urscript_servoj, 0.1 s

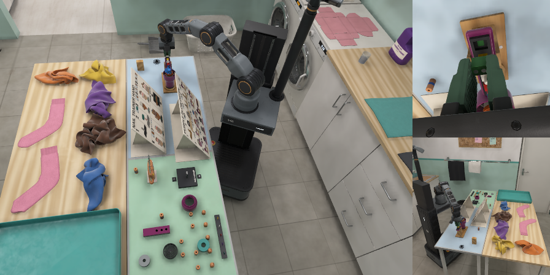R joints 112 55 60 0 64 -137, -161 -556 173, 0 -1 -100, -43 90 0, 15. Torso joints 558. Base. Camera 1162 9 1347, -56 -10 -83, -28 96 7
servoj([1.9486, 0.9586, 1.0535, -0.0017, 1.1205, -2.3963])
rq_move(215)
set_torso([0.558])
set_base([0.000, 0.000, 0.0000])

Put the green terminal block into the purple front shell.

servoj([1.9530, 0.9875, 1.0533, -0.0014, 1.0915, -2.4112])
rq_move(233)
set_base([0.000, 0.000, 0.0005])
